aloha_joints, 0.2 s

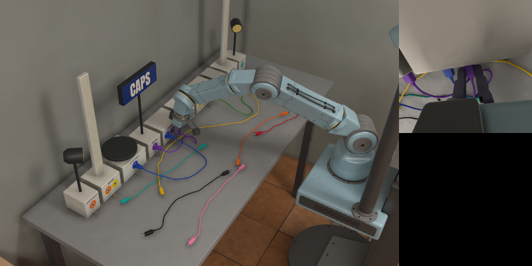R joints -30 56 -19 69 2 52 -3, 711 227 49, 25 0 -97, 1 -100 0, 15. Torso joints 465. Base. Camera -167 1444 1286, 41 -65 -64, -84 -54 1
[-0.525, 0.973, -0.332, 1.201, 0.036, 0.900, -0.058, 0.21, 0.465, 0.000, 0.000, 0.000]

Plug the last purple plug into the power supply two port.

[-0.519, 0.984, -0.331, 1.177, 0.033, 0.911, -0.062, 0.00, 0.465, 0.000, 0.000, -0.001]
